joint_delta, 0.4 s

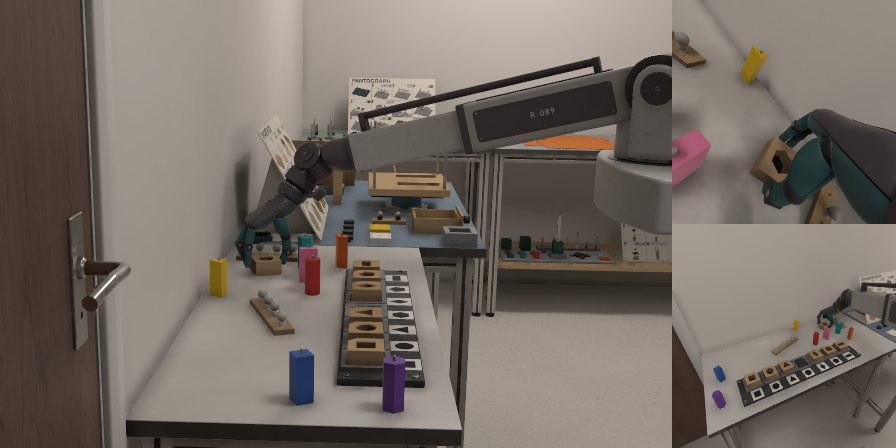R joints 22 75 216 32 -50 -58, 772 -197 29, 0 -1 -100, 93 36 0, 59, tips 15 10 122, 23 85 123, 6 84 123, -8 31 78, -18 32 70. Torso joints 693. Base. Camera 569 1588 504, 3 -98 -22, -100 -3 2

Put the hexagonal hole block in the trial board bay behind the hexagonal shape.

R500499501500501499486t500503500i500490500m500493500r500500499l500500500
